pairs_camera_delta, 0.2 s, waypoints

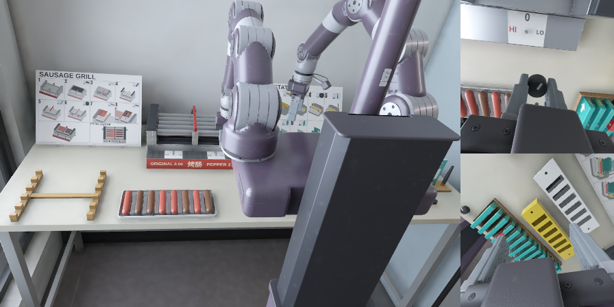R 241 -154 1244, -11 84 53, 38 -46 80, 94. L -15 -36 1264, -9 84 53, 99 5 9, 28. Base. Camera 1610, 10 -84 -53

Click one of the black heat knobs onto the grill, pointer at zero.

R: rotation rx=-0.1 ry=+0.0 rz=+0.0 | L: position x=-11 y=-29 z=+8 rotation rx=+1.1 ry=-8.2 rz=-4.7 grip=-28 | base forward=+0 left=+0 turn_left=+0.0
